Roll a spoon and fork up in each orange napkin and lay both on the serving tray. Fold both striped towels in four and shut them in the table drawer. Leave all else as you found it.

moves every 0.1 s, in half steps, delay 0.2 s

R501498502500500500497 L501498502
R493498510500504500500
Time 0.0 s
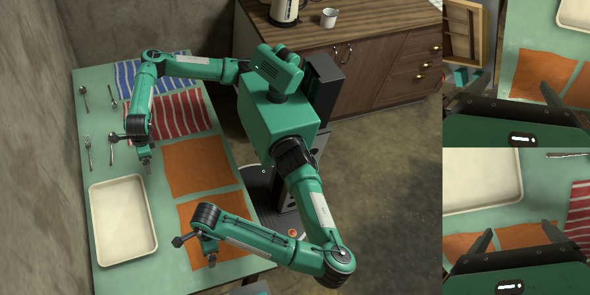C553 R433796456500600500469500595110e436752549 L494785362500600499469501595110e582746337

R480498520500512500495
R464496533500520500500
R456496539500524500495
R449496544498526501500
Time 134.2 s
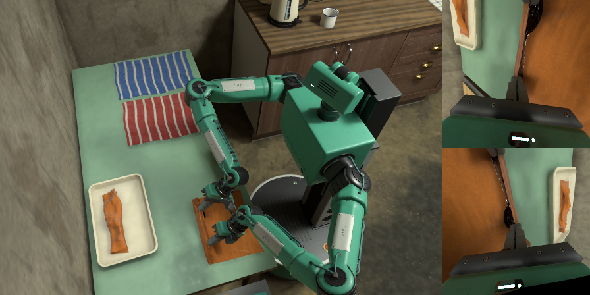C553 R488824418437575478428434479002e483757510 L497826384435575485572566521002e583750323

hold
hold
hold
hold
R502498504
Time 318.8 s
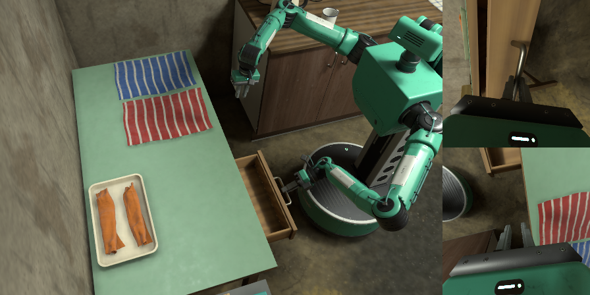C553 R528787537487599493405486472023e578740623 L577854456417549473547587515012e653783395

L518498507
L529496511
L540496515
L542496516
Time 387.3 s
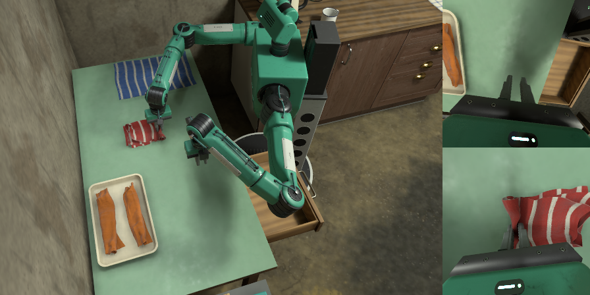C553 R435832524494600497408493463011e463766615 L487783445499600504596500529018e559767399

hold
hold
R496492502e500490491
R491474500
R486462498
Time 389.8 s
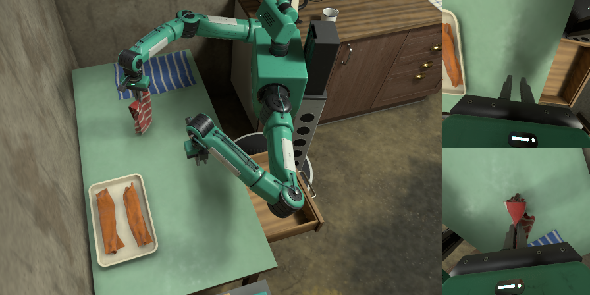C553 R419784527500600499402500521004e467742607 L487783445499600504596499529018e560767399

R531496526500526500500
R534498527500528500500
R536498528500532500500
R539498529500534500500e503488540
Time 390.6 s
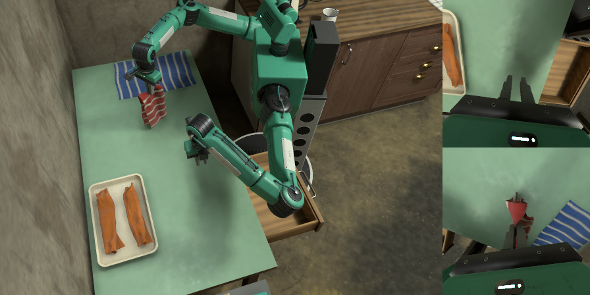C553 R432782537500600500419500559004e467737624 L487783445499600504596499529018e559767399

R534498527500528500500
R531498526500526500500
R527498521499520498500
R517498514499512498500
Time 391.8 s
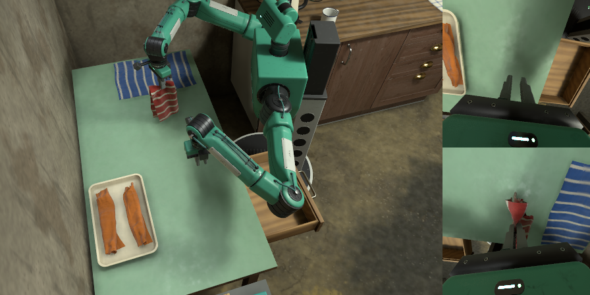C553 R442782544500600500440500580004e468736634 L487783445500600504596499529018e559767399

hold
hold
hold
hold
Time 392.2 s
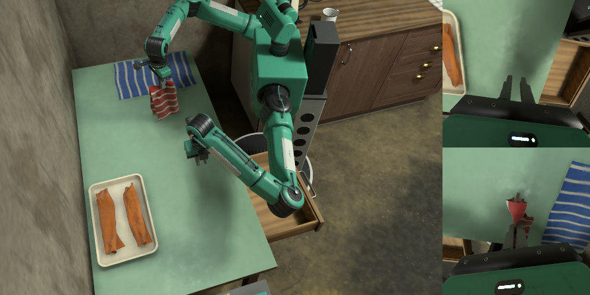C553 R442782544500600500440500580004e468736634 L487783445499600504596499529018e559767399

hold
hold
hold
hold
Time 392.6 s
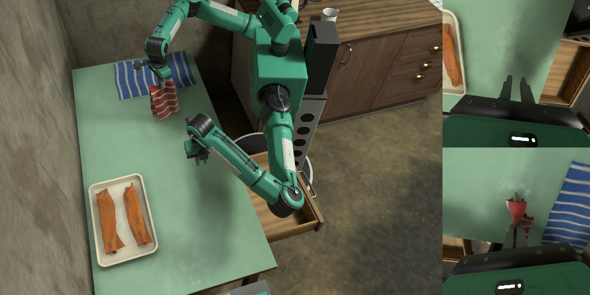C553 R442782544500600500440500580004e468736634 L487783445499600504596499529018e559767399

hold
hold
hold
hold
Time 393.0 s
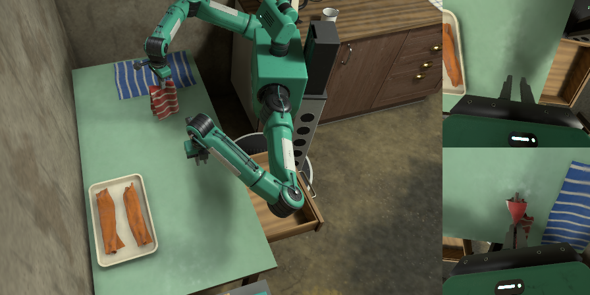C553 R442782544500600500440500580004e468736634 L487783445499600504596499529018e559767399

hold
hold
hold
R503486501
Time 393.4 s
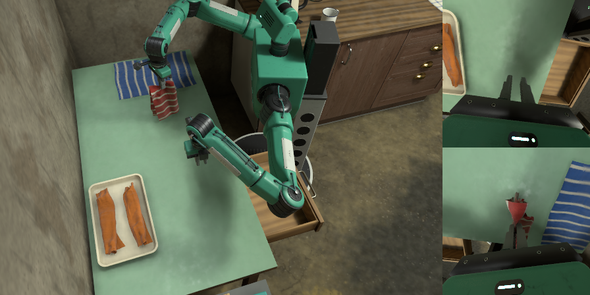C553 R442782544500600500440500580004e468736634 L487783445499600504596499529018e559767399

R503474501e506482493
R503466503
R503470503
R501480502
R501492502
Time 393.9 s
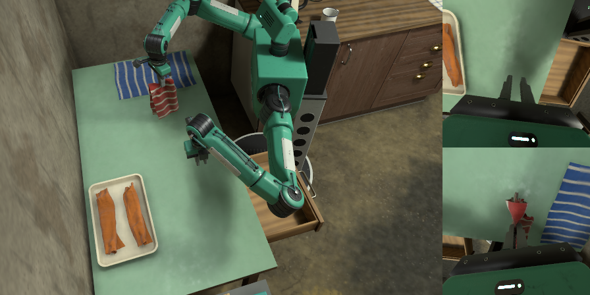C553 R442778544500600500440500580004e469732633 L487783445499600504596499529018e560767399

hold
hold
hold
B500500502
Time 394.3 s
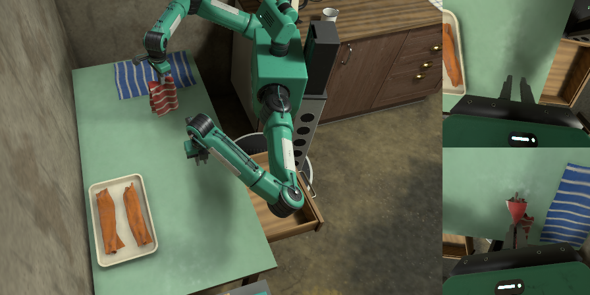C553 R442776544500600500440500580004e469732633 L487783445500600504596499529018e559767399

B500500507
B500500515
B500500523
B500500532
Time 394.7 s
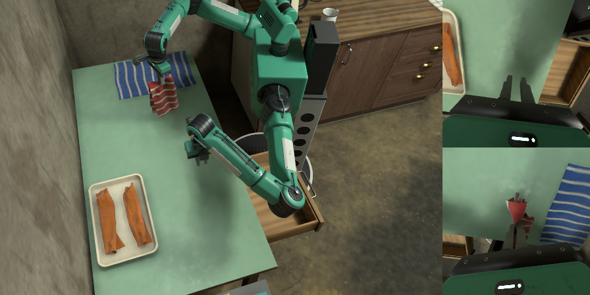C553 R442776543500600500439500579004e468732631 L489783444499600504595499530018e563767399

B500500540
B500500547
B500500554
B500500561
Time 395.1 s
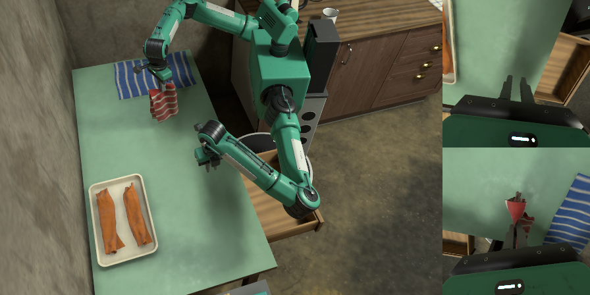C553 R445776529500600500431500572004e461732618 L501783435499600504592499539018e581767398

B500500567
B500500572
B500500576
B500500580
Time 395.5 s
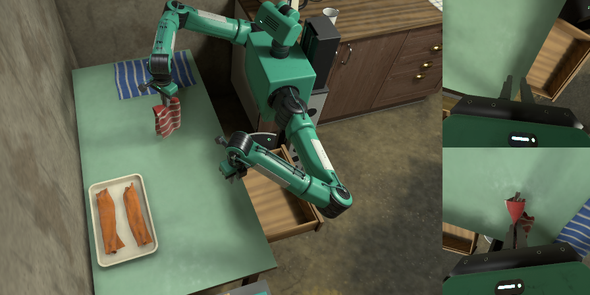C553 R453776506500600500419500559004e452732595 L525783423498600503583499555018e612767401

B500500583
B500500585
B500500586
B500500586
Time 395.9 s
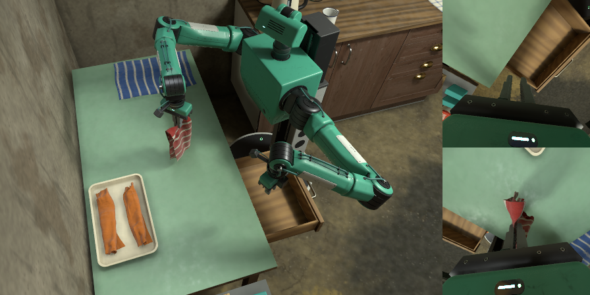C553 R469776478500600500408500538004e448732564 L559783414498600503568499573018e649767414

B500500585
B500500584
B500500582
B500500578
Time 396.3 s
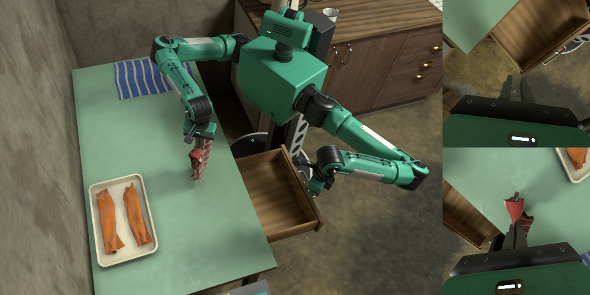C553 R493776453500600500401500514004e451732532 L596783414497600502548499588018e683767436

B500500574
B500500570
B500500564
B500500558
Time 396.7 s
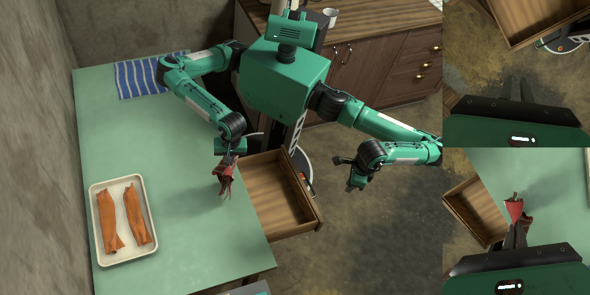C553 R520776437500600500400500492004e461732505 L628783422496600502527499596018e708767461

B500500551
B500500544
B500500536
B500500528
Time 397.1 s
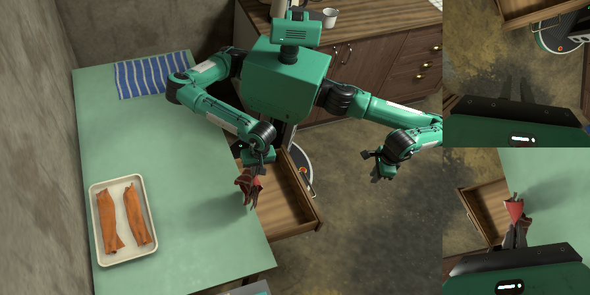C553 R541776429500600500403500476004e471732487 L650783432496600501511499599018e722767482

B500500520
B500500511
hold
hold
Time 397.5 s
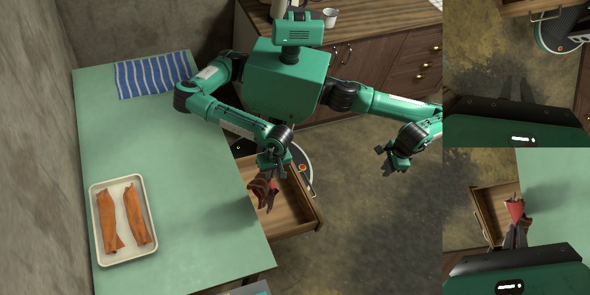C553 R550776427500600500405500469004e475732481 L659783437496600501504499600018e726767491

hold
hold
hold
hold
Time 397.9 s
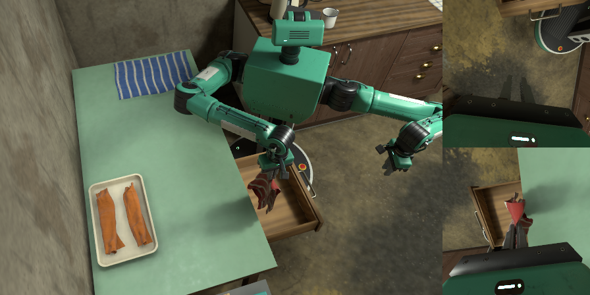C553 R551776426500600500405500468004e476732481 L660783438496600501503499600018e726767492

hold
hold
hold
hold
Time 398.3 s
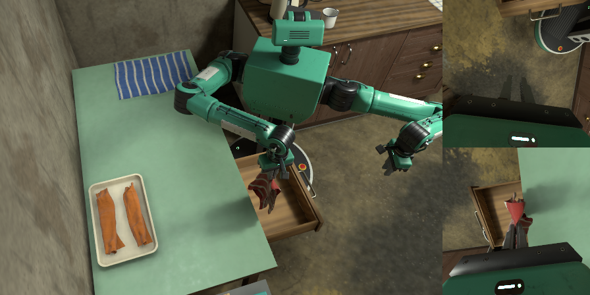C553 R551776426500600500405500468004e476732481 L660783438496600501503499600018e726767491

hold
hold
hold
hold
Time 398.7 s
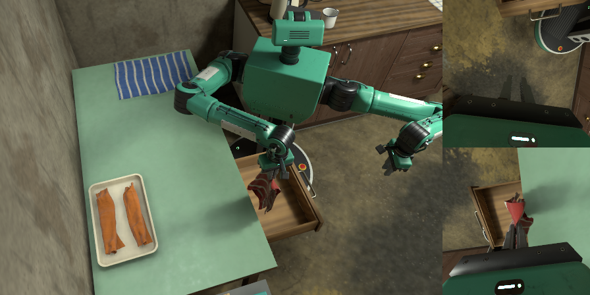C553 R551776426500600500405500468004e476732481 L660783437496600501503499600018e726767491

hold
hold
hold
hold
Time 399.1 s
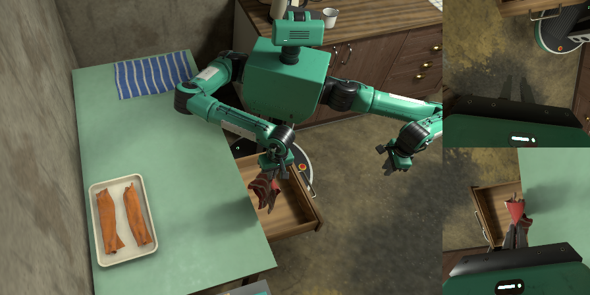C553 R551776426500600500405500468004e476732481 L660783437496600501503499600018e726767491

hold
hold
hold
hold
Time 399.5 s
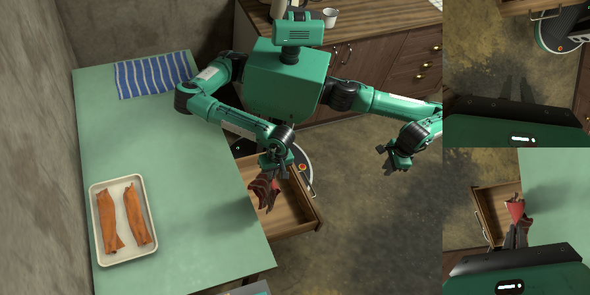C553 R551776426500600500405500468004e476732481 L660783437496600501503499600018e726767491

hold
hold
hold
hold
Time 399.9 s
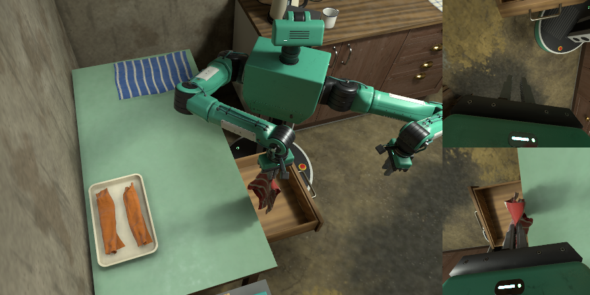C553 R551776426500600500405500468004e476732481 L660783437496600501503499600018e726767491

hold
hold
hold
hold
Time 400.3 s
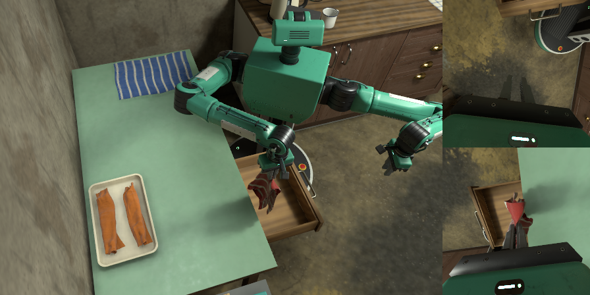C553 R551776426500600500405500468004e476732481 L660783437496600501503499600018e726767491

hold
hold
hold
hold
hold
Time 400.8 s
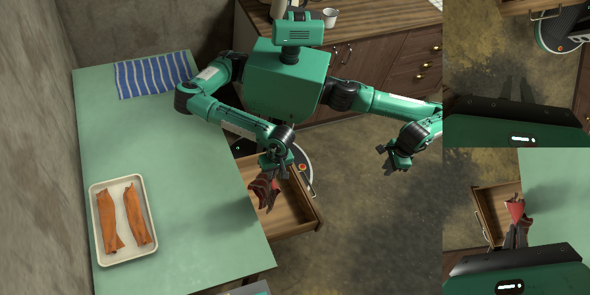C553 R551776426500600500405500468004e476732481 L660783437496600501503499600018e726767491

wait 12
R517516504
R536534506
R541548508500502500500
R534550507
R524554505
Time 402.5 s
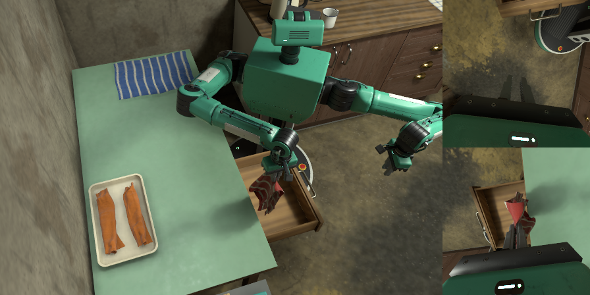C553 R557782427500600500405500469004e479735478 L660783437496600501503499600018e726767491

R513556501498500501500e510522489
R503558501
R493556499
R483546496
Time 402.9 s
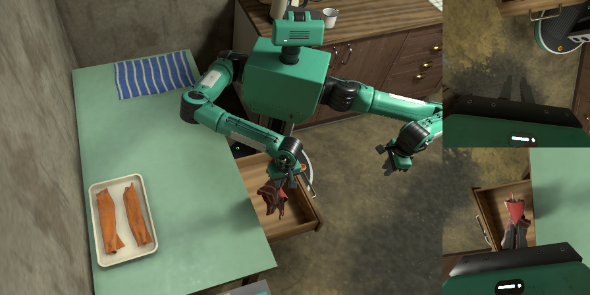C553 R560793427500600500405500469004e481739476 L660783437496600501503499600018e726767491

R473538494
R464528492
R459526492
R463524490
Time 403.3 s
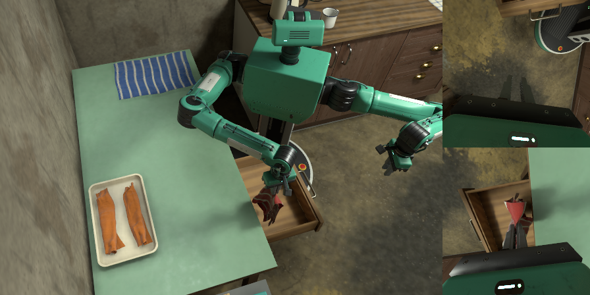C553 R556803425500600500405500469004e477745476 L660783437496600501503499600018e726767491

R468524492
R476524495
R484526498e494510501
R492528501
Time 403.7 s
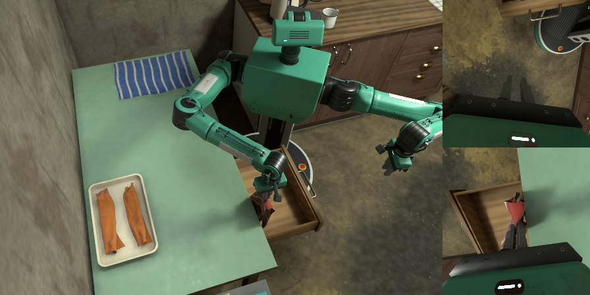C553 R549809423500600500405500469004e473749477 L660783437496600501503499600018e726767491

R499530503
R506532504
R511534506
R517536508
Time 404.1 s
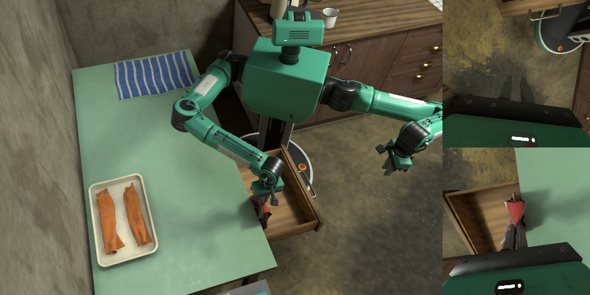C553 R549816423500600500405500469004e473751476 L660783438496600501503499600018e726767492

R520536511
R525538511
R529538511e523518488
R534540513e528520485
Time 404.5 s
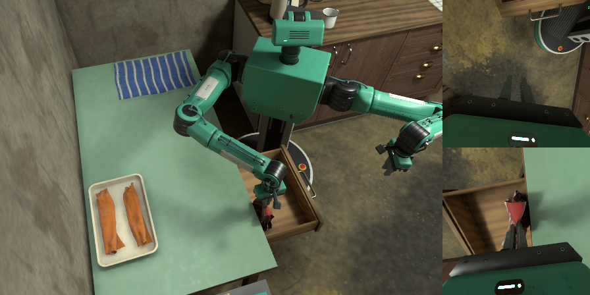C553 R553824425500600500405500469004e475756474 L660783438496600501503499600018e726767491

R537542514e529520487
R537544514
R539542514
R537538514
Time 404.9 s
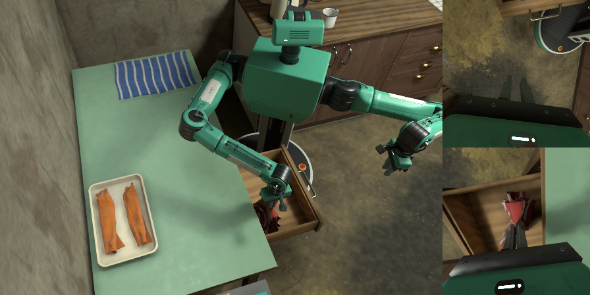C553 R561833427500600500405500469004e481760472 L660783438496600501503499600018e726768491

R533536516
R532532512
R533532511
R534534513
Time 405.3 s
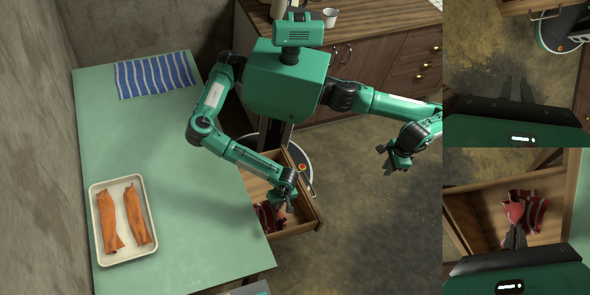C553 R568841429500600500405500469004e487765469 L660783438496600501503499600018e726768491

R537536514
R538538516e540520491
R540536515 Le500496500
R537534514
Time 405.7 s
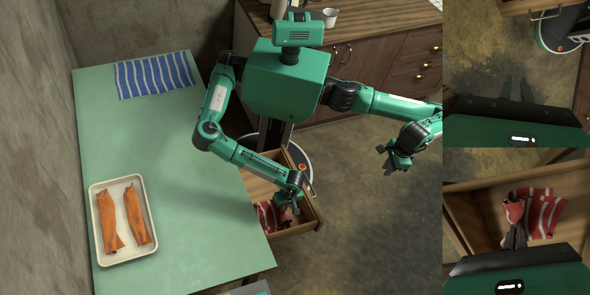C553 R576849432500600500405500469004e494769468 L660783437496600501503499600018e726767491

R532532512
R518514507
hold
hold
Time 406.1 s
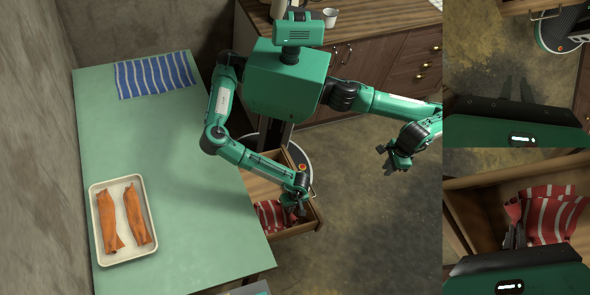C553 R582855434500600500405500469004e499773467 L660783437496600501503499600018e726767491

hold
R498500501
hold
hold
R498500501
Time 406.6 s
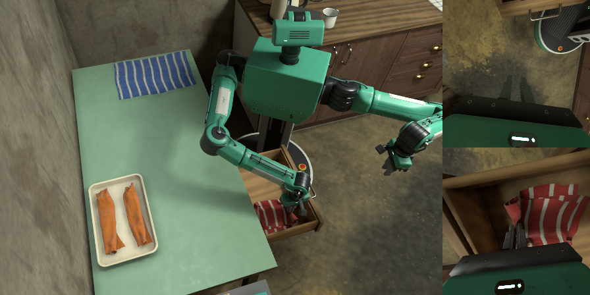C553 R582855434500600500405500469004e499774467 L660783437496600501503499600018e726767491

hold
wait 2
R499502503
R502508504
R504510505
